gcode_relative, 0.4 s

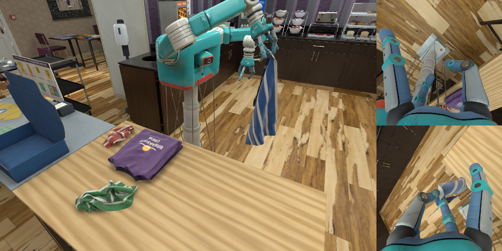R 553 -226 1392, 57 0 -82, -82 2 -57, 0, tips 0 -7 125, 75 0 122, 0 5 127, -75 0 122. L 335 143 1137, 0 0 -100, 100 -2 0, 32, tips 0 23 123, 93 0 112, 0 -23 123, -95 0 110. Base. Camera 764 -1085 1590, -49 67 -55, 82 58 -2

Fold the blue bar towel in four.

T1 G91 G1 X1.6 Y0.0 Z-0.7
T2 G91 G1 X2.0 Y0.5 Z0.0 A0.0 B0.0 C0.0 S32.6
M100 (base) 9.8 -1.3 1.7
